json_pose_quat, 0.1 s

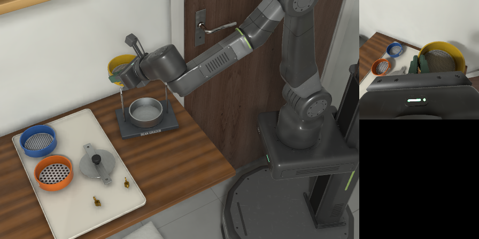R 656 -19 239, 64 -49 -59, -61 -79 0, 6. Base. Camera 596 1022 1140, -8 -68 -73, -99 13 -1
{"arm": {"position": [0.656, -0.019, 0.239], "rotation": [0.146, 0.843, -0.288, 0.431], "gripper": 0.006}, "base": [0.000, 0.000, 0.000]}

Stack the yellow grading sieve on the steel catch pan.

{"arm": {"position": [0.618, -0.023, 0.214], "rotation": [0.153, 0.841, -0.299, 0.425], "gripper": 0.000}}
